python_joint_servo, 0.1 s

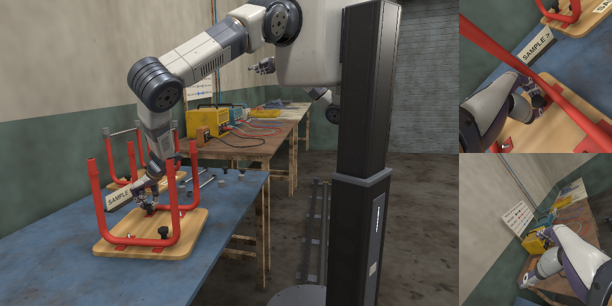R joints 14 23 -10 135 -10 -69 106, 570 -231 1261, 85 46 -25, 50 -86 11, 96, tips 15 -12 123, 21 106 124, 4 106 125, -13 107 122, -28 104 102. L joints 19 64 -68 88 3 -37 96, 434 452 778, 0 1 -100, -92 -40 0, 25, tips 15 -27 124, 24 -67 124, 6 -67 125, -9 -41 58, -21 -40 53. Torso joints 851. Base. Camera -479 818 1201, 75 -62 -25, -65 -76 -4
right.servo_j([0.242, 0.404, -0.172, 2.361, -0.167, -1.204, 1.855])
right.gripper.move(0.096)
right.move_thumb(0.015, -0.012, 0.123)
right.move_index(0.021, 0.106, 0.124)
right.move_middle(0.004, 0.106, 0.125)
right.move_ring(-0.013, 0.107, 0.122)
right.move_little(-0.028, 0.104, 0.102)
left.servo_j([0.323, 1.125, -1.180, 1.543, 0.050, -0.648, 1.683])
left.gripper.move(0.025)
left.move_thumb(0.015, -0.027, 0.124)
left.move_index(0.024, -0.067, 0.124)
left.move_middle(0.006, -0.067, 0.125)
left.move_ring(-0.009, -0.041, 0.058)
left.move_little(-0.021, -0.040, 0.053)
torso.move(0.851)
base.move(0.000, 0.000, 0.000)

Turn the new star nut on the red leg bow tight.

right.servo_j([0.243, 0.404, -0.172, 2.359, -0.166, -1.203, 1.855])
left.servo_j([0.357, 1.164, -1.235, 1.493, 0.039, -0.393, 1.516])
left.gripper.move(0.010)
left.move_thumb(0.016, -0.043, 0.120)
left.move_index(0.023, -0.062, 0.124)
left.move_middle(0.006, -0.061, 0.123)
left.move_ring(-0.010, -0.041, 0.057)
left.move_little(-0.021, -0.041, 0.051)
